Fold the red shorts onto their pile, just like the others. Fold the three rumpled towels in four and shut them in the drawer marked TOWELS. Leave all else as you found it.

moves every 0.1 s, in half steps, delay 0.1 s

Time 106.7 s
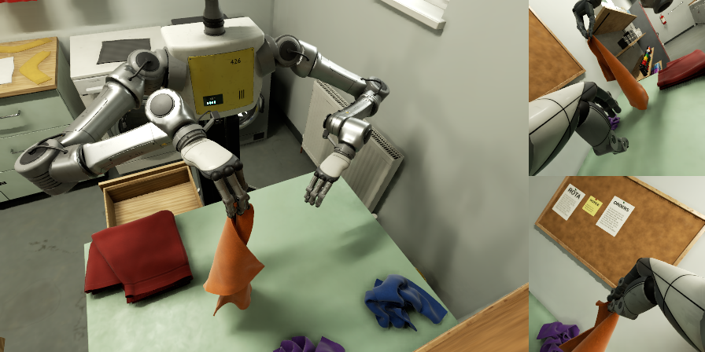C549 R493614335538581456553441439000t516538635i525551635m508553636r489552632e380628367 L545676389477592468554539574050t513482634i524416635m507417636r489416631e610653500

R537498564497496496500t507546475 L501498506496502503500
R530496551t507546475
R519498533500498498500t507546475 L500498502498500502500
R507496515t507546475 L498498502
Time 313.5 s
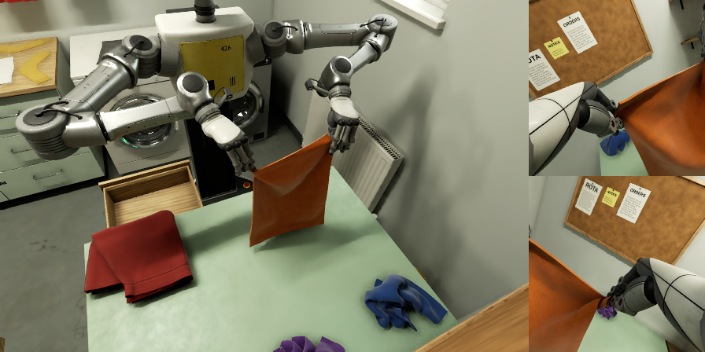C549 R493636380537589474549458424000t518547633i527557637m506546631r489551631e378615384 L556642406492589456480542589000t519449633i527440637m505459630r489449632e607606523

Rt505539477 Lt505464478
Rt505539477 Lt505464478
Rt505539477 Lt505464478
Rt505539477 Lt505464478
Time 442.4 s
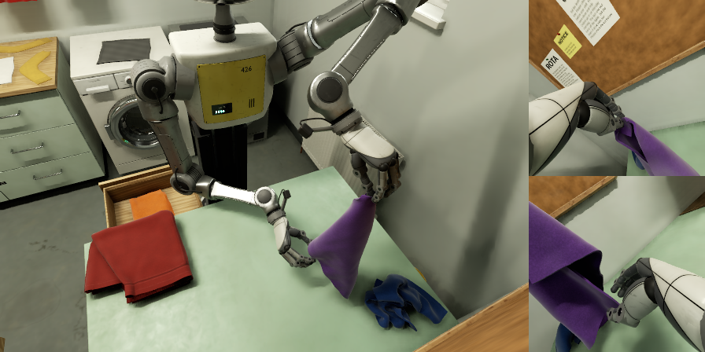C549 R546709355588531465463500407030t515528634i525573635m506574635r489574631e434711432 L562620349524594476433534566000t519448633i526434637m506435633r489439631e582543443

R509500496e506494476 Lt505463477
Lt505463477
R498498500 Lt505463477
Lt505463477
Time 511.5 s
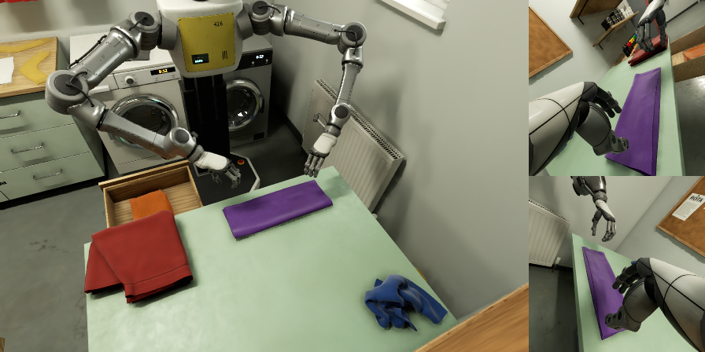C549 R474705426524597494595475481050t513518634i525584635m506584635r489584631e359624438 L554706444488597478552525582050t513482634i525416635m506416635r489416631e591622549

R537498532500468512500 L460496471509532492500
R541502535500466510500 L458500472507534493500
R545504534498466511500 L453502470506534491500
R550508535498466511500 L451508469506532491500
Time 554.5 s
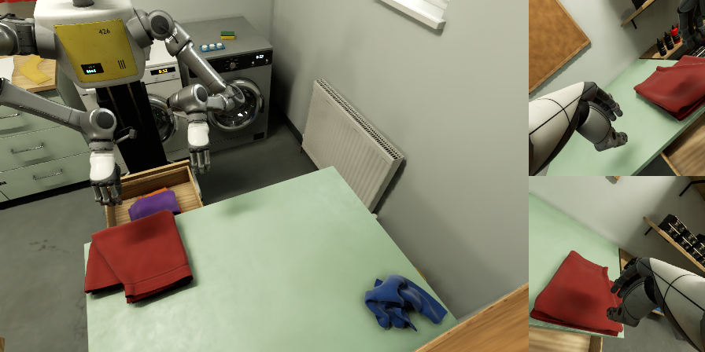C549 R391685390502599486513486402028t515529634i525573636m506573635r488573631e315587410 L450683423505598480478521595032t515473635i525425636m507425636r489425631e468685528

B512519500
B516524500
B519530500
B522535500
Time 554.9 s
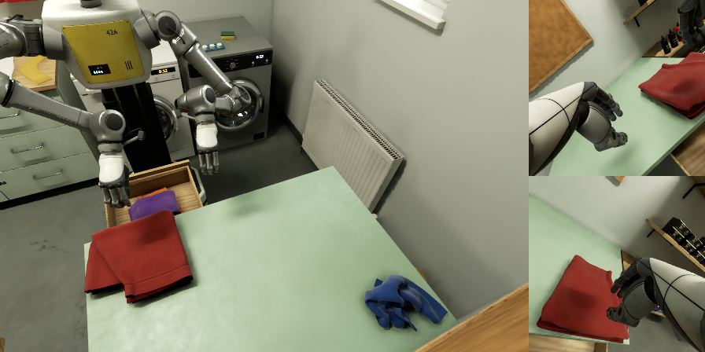C549 R400686388502599486513486402028t515529634i525573636m506573635r488573631e324587408 L459683421505598480478521595032t515473635i525425636m507425636r489425631e477685526

B525539499
B528543499
B530548500
B533552500
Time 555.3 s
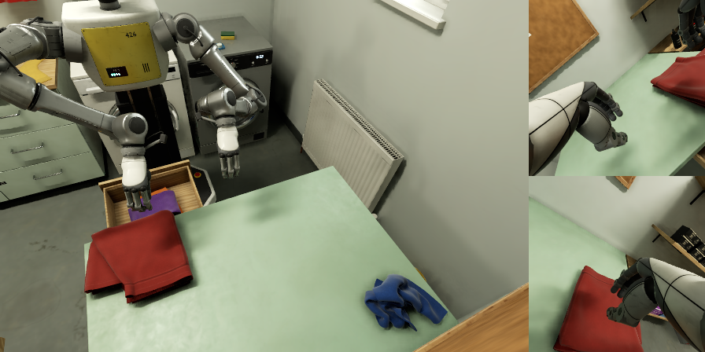C549 R418685385502599486513486402028t515529634i525573636m506573635r488573631e342587405 L477683417505598479479521595032t515473635i525425636m507425636r489425631e496685523

B535555500
B537557500
B538560500
B540562500
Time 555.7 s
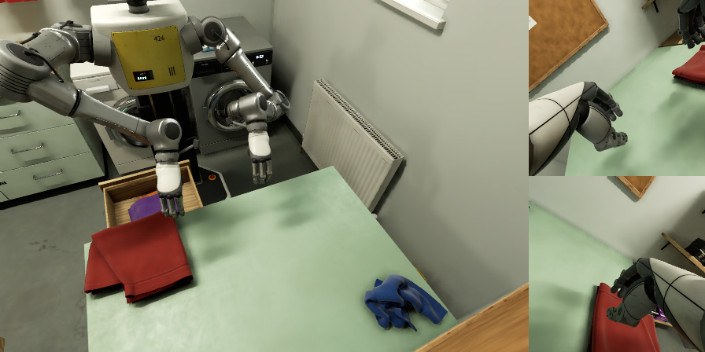C549 R444686380502599486513486402028t515529634i525573636m506573635r488573631e368587401 L504683413505598480479521595032t515473635i525425636m507425636r489425631e522685518

B540563500
B541564500
B541565499
B542565499
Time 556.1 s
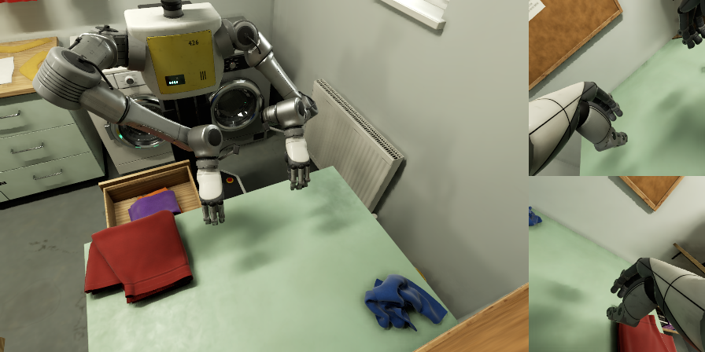C549 R471686375502599486513486402028t515529634i525573636m506573635r488573631e399587395 L530683408505598480479521595032t515473635i525425636m507425636r489425631e552685513

B541564500
B540564500
B539562500
B538560500
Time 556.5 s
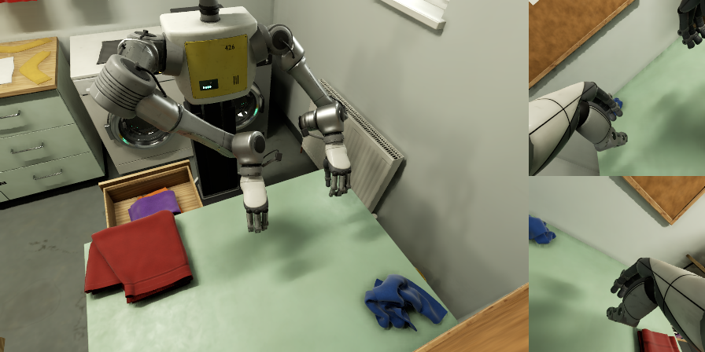C549 R506686369502599486513486402028t515529634i525573636m506573635r488573631e430587390 L566683402505598480479521595032t515473635i525425636m507425636r489425631e584685508

B537557500
B535555500
B533552500
B531548499
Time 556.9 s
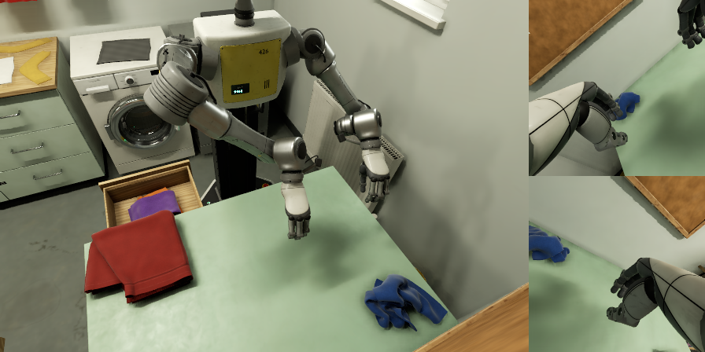C549 R534686364502599486513486402028t515529634i525573636m506573635r488573631e458587385 L594683397505598480479521595032t515473635i525425636m507425636r489425631e612685502

B528544499
B525539500
B522534500
B519530500
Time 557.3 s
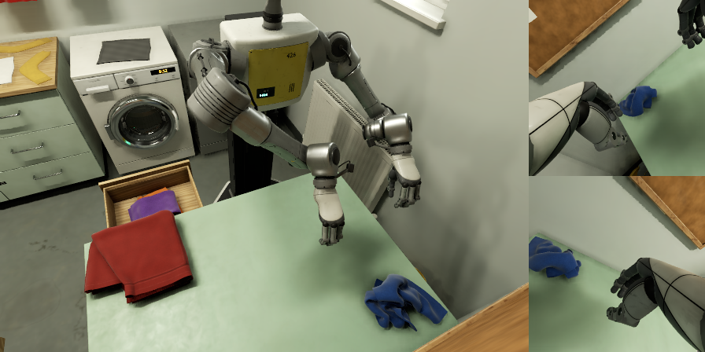C549 R554686361502599486513486402028t515529634i525573636m506573635r488573631e479587381 L613683393505598480479521595032t515473635i525425636m507425636r489425631e634685498

B516525500
B512519500
B509514500
B505509500
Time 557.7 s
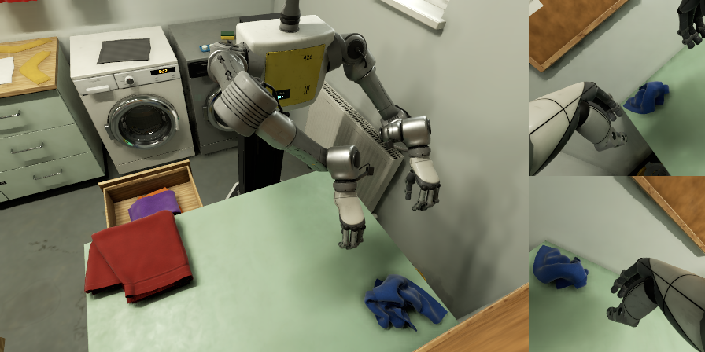C549 R569686358502599486513486402028t515529634i525573636m506573635r488573631e492587379 L628683391504598480479521595032t515473635i525425636m507425636r489425631e646685496

hold
hold
hold
hold
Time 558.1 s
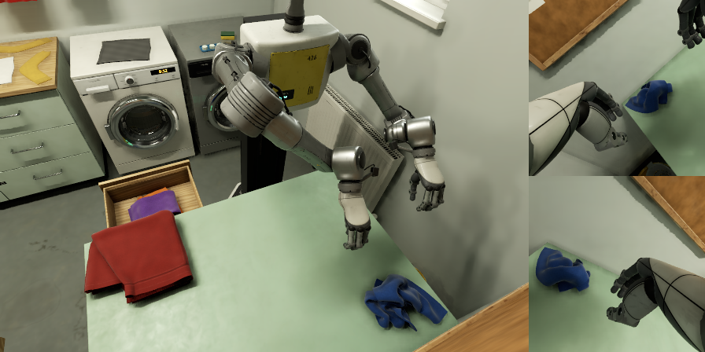C549 R571685358502599486513486402028t515529634i525573636m506573635r488573631e495587378 L630683391505598479479521595032t515473635i525425636m507425636r489425631e649685496

hold
hold
hold
hold
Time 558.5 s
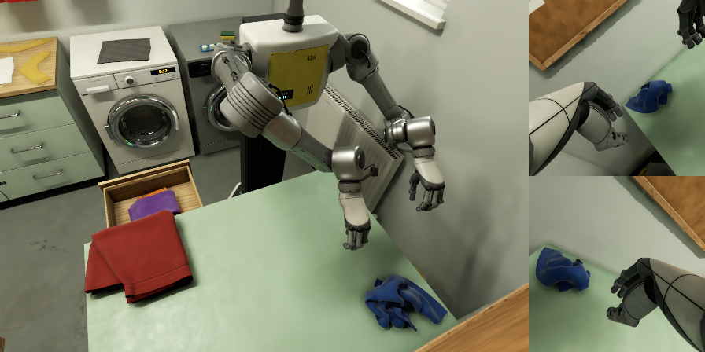C549 R571686358502599486513486402028t515529634i525573636m506573635r488573631e495587378 L630683390505598480479521595032t515473635i525425636m507425636r489425631e649685496

hold
B505502501
B515505503
B527509505
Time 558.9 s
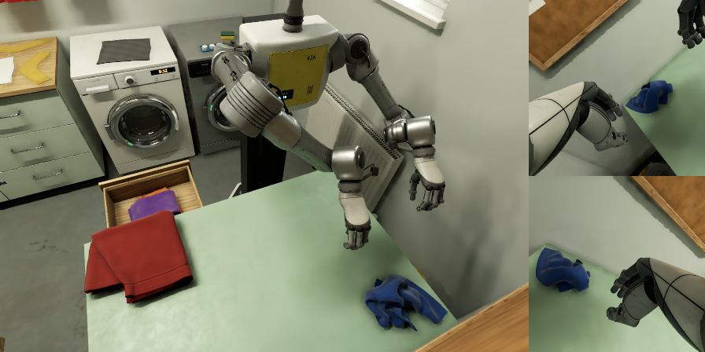C549 R572685357502599486513486402028t515529634i525573636m506573635r488573631e495587378 L631683390505598479479521595032t515473635i525425636m507425636r489425631e649685496

B534512506
B535512506
B528509505
B515505503
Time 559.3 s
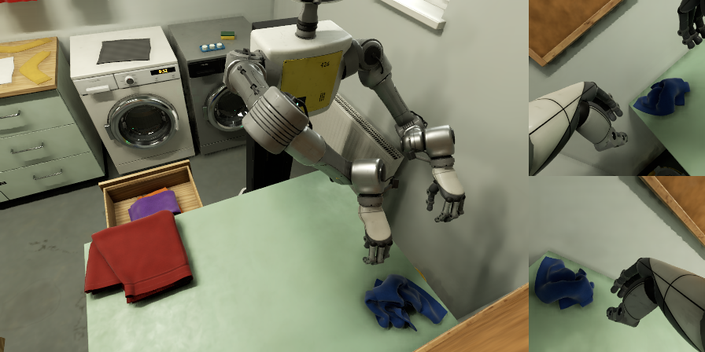C549 R585686346502599487515487402028t515529634i525573636m506573635r488573631e506587368 L644684380505598480477521595032t515473635i525425636m507425636r489425631e658685487

hold
hold
hold
hold
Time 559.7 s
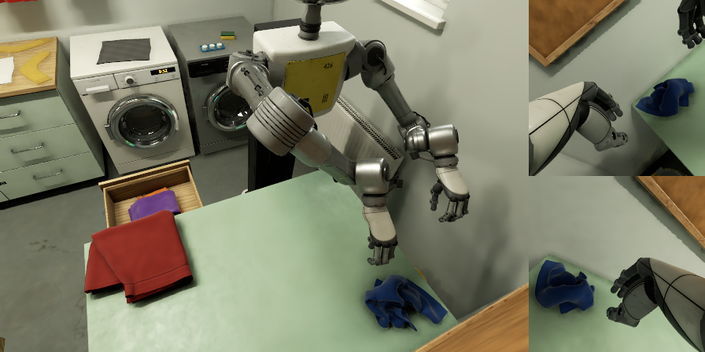C549 R585685347503599486515486402028t515529634i525573636m506573635r488573631e509586365 L644682381505598479477521595032t515473635i525425636m507425636r489425631e661685486

hold
hold
hold
hold
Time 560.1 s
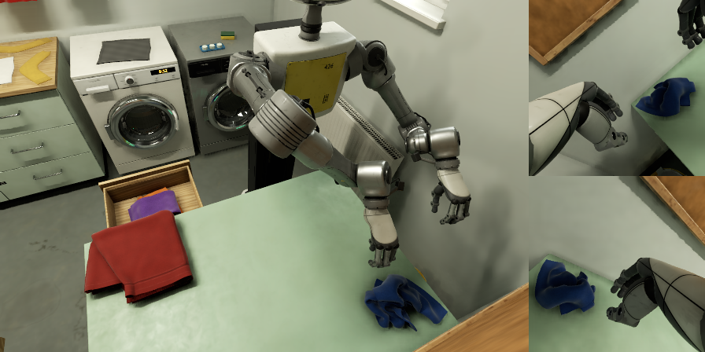C549 R586686345502599487515486402028t515529634i525573636m506573635r488573631e510587365 L645684379505598480477521595032t515473635i525425636m507425636r489425631e661685485

hold
hold
R501512504498502500500t501503500i500496500m500497500r500498500
R504524509494504499500t501505500i500494500m500495500r500496500
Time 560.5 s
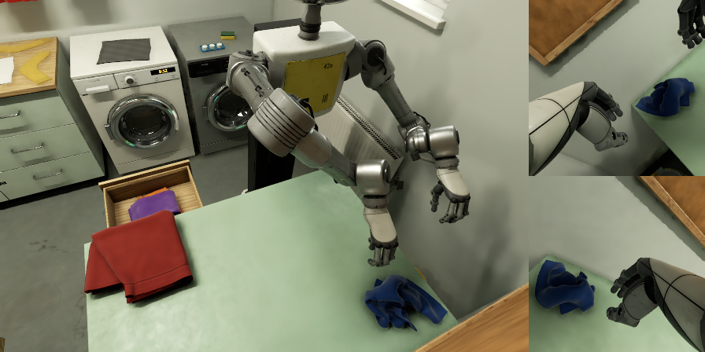C549 R586685346502599486515486402028t515529634i525573636m506573635r488573631e509587365 L645683380505598480477521595032t515473635i525425636m507425636r489425631e661685486

R509536517491504498500t501505500i500494500m500495500r500496500
R512544518489506498500t501504500i500495500m500495500r500496500
R514554518487508498500t500501500i500499500m500499500r500495500e552552506
R518558519485508499500t500507498i499494498m500498499e548570505
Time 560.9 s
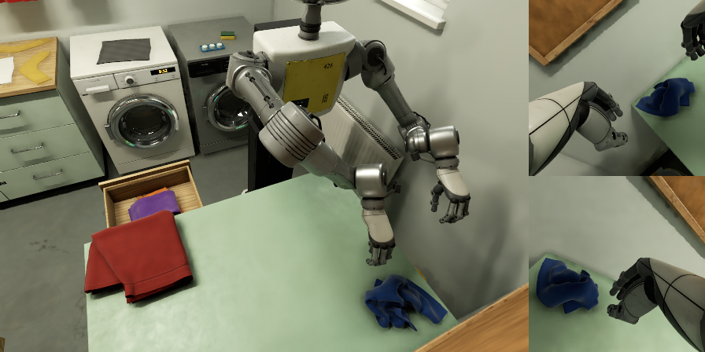C549 R588694348502598480511480403016t516534634i525566636m506567635r488569631e515594364 L645683380505598480477521595032t515473635i525425636m507425636r489425631e661685485

R520558519484508499500t500500501i500499500m500498500r500499500e542590504
R520558517485508499500t500501500i500498500m500499500r500499500e536592505
R521556514485508499500t500508498i499495499m500497499e531596510 Le500498498
R523554514485508499500t500501500i500501500m500499500e532592516
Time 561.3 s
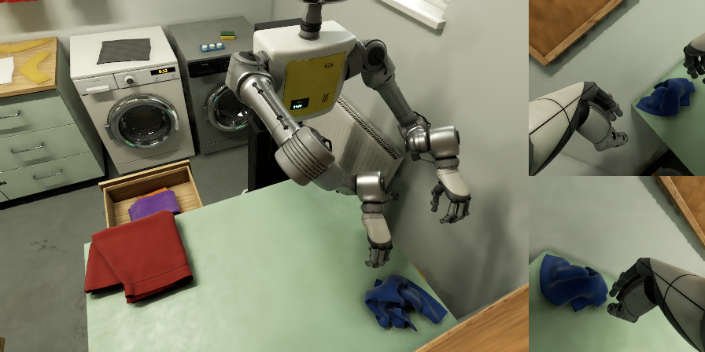C549 R593706351501595470505470405012t516536634i525564635m506565635r488566631e524610366 L645683380505598480477521595032t515473635i525425636m507425636r489425631e661685486

R526556509487506498500m500500501e535582522
R531550500489506498500m500501501e540562527
R531548494489504498500
R531540490489504498500t500499500e528560527
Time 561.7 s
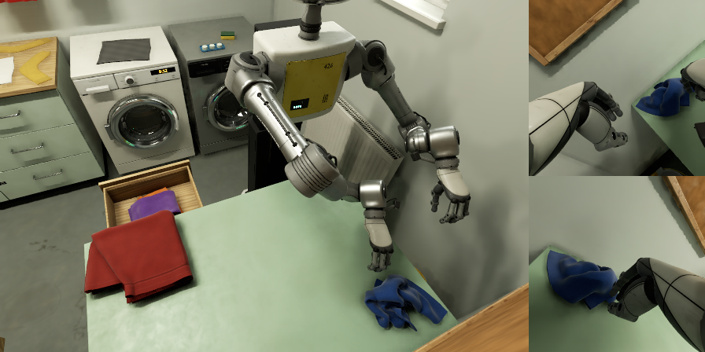C549 R599717352500593462500462407011t516537634i525565635m506565636r488565631e532626370 L645683380505598480477521595032t515473635i525425636m507425636r489425631e661685485

R527532491492504500500e515564524
R519524492e501560516
R507512495498500498500
R500502498
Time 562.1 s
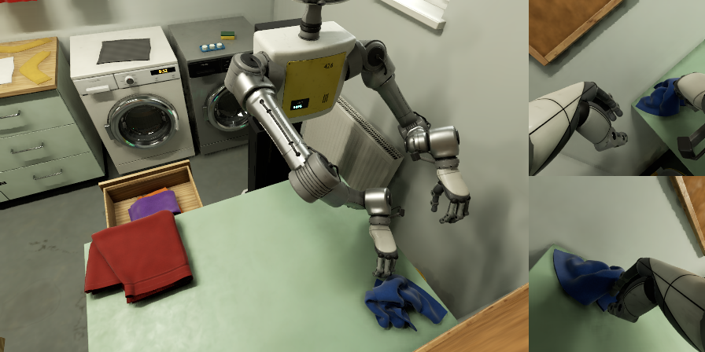C549 R605724349498591458498458409012t516537634i525565635m506565635r488565631e535638375 L645683380505598480477521595032t515473635i525425636m507425636r489425631e661685485

hold
hold
R498502498500504500500
R499504494500508500500
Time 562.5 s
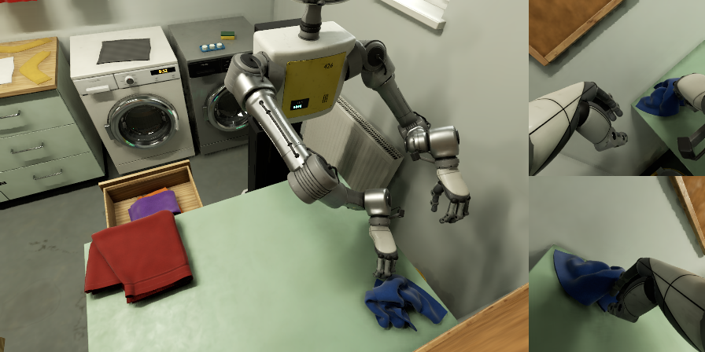C549 R605724349499591458498458409012t516537634i525565635m506565635r488565631e535639375 L645683380505598480477521595032t515473635i525425636m507425636r489425631e661685485

R500506490502510500500
R499508486502512500500
R499512484502514500500
R499512484500514500500
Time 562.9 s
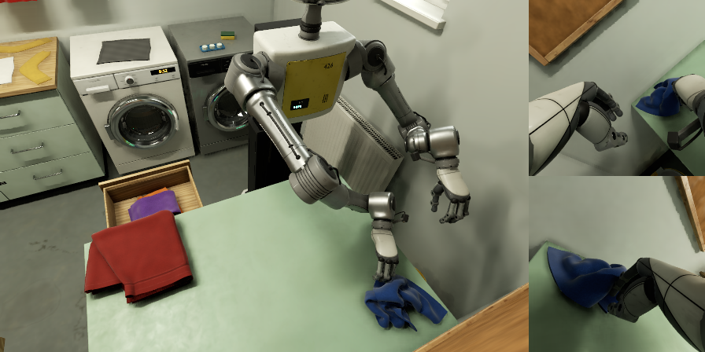C549 R605726347495591459491459409012t516537634i525565635m506565635r488565631e536642376 L645683380505598480477521595032t515473635i525425636m507425636r489425631e661685485

R497512484500510500500
R495512487
R497512486
R497512486
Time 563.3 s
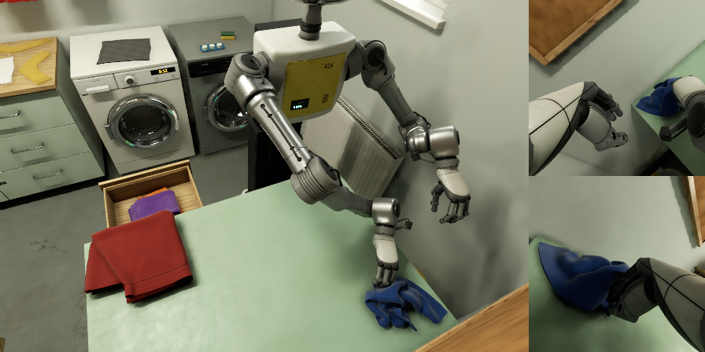C549 R605729344493591460486459410012t516537634i525565635m506565635r488565631e538645378 L645683380505598480477521595032t515473635i525425636m507425636r489425631e661685485

R498510490500500498500
R497508494
R495506497
Rt499497501
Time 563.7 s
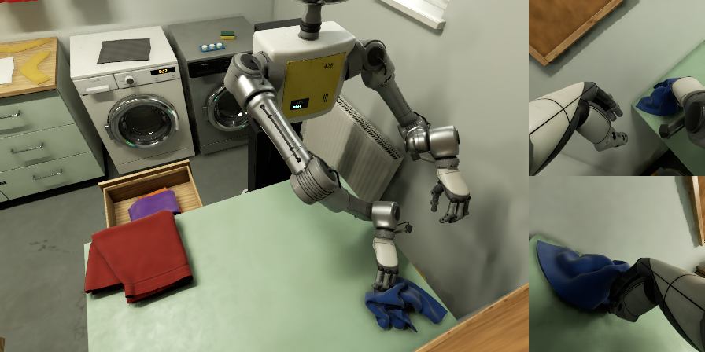C549 R605731341493591460485459410009t517540633i525565635m506565635r488565631e538647379 L645683380505598480477521595032t515473635i525425636m507425636r489425631e661685485

Rt499495502
hold
Rt498492502i500502500m500502500r500502500
R495504495506500499500t498487501i500505500m500506500r500506500
R496504489514500497500t497482501i500508500m500508500r500508500
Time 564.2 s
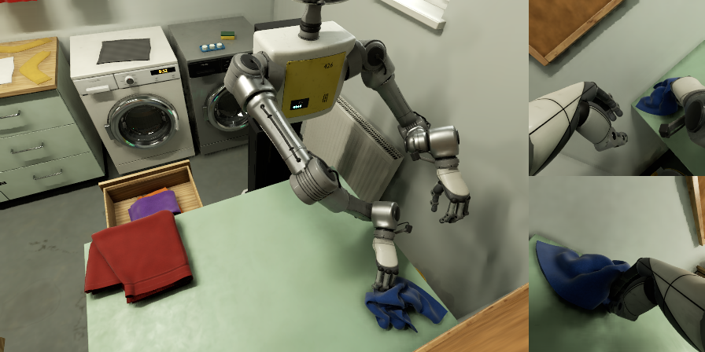C549 R605731341494591460485459410009t517540634i525565635m506565635r488565631e537647379 L645683380505598480477521595032t515473635i525425636m507425636r489425631e661685485

R493504487516500499500t497481501
R494504491516500499500t497482501e494488491
R495504495516500499500t497484501m500502500
R495504497518500497500t497485501
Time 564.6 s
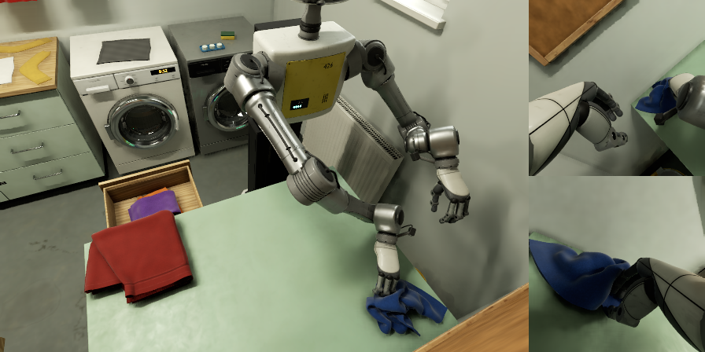C549 R605731339495595470484470406025t515531633i525572635m506572635r488573631e535644376 L645683380505598480477521595032t515473635i525425636m507425636r489425631e661685485

R495506497518500497500t498486502
R495506497516500497500t499498501i500499500m500499500r500497500
R496508499516500497500t500509499i500495499m500497499r500494500
R496510499516500497500t501518496i499491498m500495499
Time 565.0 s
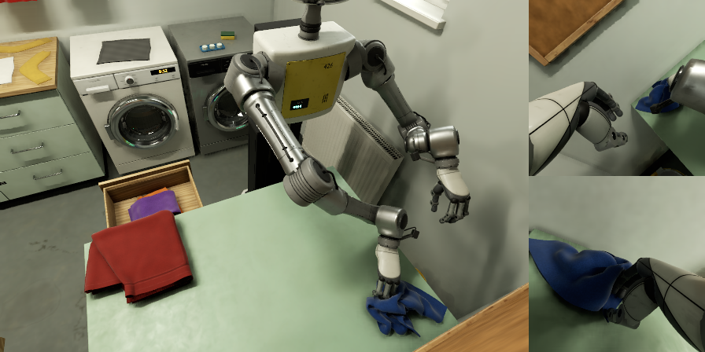C549 R604731338497598481484481403027t515528633i525571635m506572635r488572631e532642374 L645683380505598480477521595032t515473635i525425636m507425636r489425631e661685485

R495510497516500499500t501518495i499491497
R495508497516500499500t500510498i499495499m500497500r500497500
Rt499499501i500499500r500497500
R496502503t498494503i500502502r500497500
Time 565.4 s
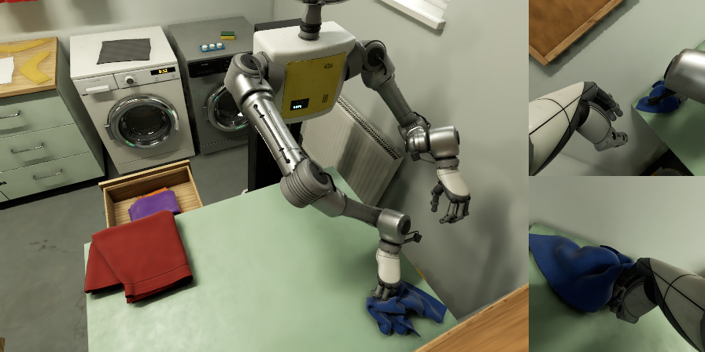C549 R604732338498600492484492402004t518544630i524563633m506567634r488567631e530642373 L645683380505598480477521595032t515473635i525425636m507425636r489425631e661685485

Rt498493503r500497500
Rt498493502i501502501r500497500
Rm500499501
Rt498494502i501502501r500498500
R498498500498500498500t499494502
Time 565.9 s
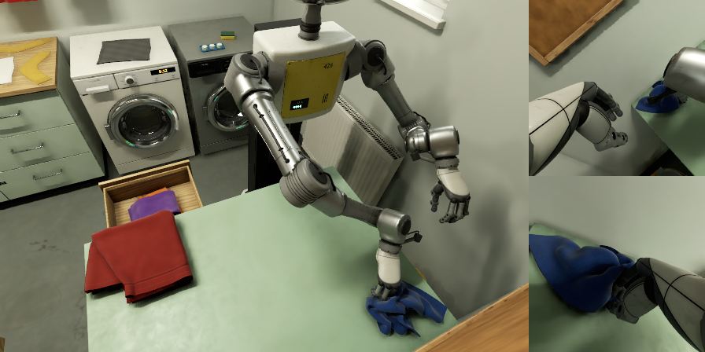C549 R604732338498600492484492402009t517540632i524564634m506566634r488562631e530642373 L645683380505598480477521595032t515473635i525425636m507425636r489425631e661685485

R498492498494498499500i500502501
R496492499r500499500
R496496501498500500500
hold
